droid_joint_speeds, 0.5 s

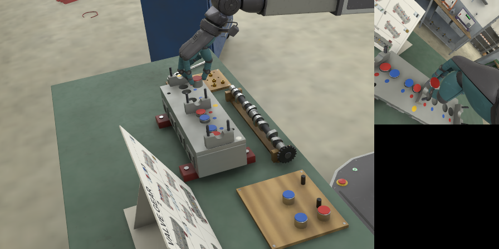R joints 0 99 208 0 -63 0, 839 19 211, 0 0 -100, 100 0 0, 24, tips 15 28 122, 24 67 123, 6 67 123, -8 28 65, -17 31 57. Torso joints 626. Base. Camera 1156 1193 850, -19 -82 -55, -95 29 -12

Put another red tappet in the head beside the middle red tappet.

[0.14, -0.17, -0.001, 0.10, 0.17, -0.16, 0.90, 0.000, 0.000, 0.000, 0.000, 0.000, 0.000, 0.000, 0.000, 0.000, 0.000, 0.000, 0.000, 0.000, 0.000, 0.000, 0.000, 0.000, 0.000, 0.000]
